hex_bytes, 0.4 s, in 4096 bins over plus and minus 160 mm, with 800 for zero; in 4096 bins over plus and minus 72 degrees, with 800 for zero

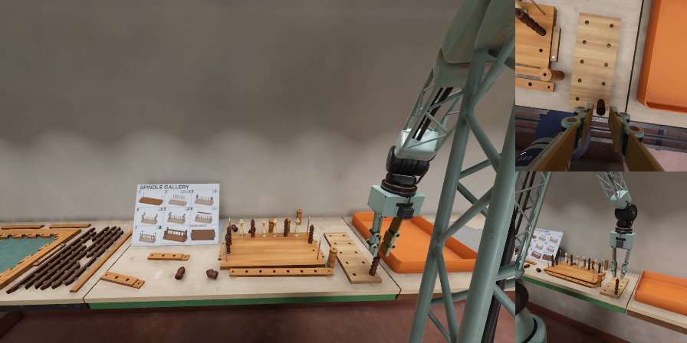R 450 485 500, 0 100 0, 100 0 3, 32. Base. Head -21 20. Camera 1482, 0 34 94, 100 0 0

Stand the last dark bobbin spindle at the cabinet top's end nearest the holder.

80180288C800800800D1E800800800800800
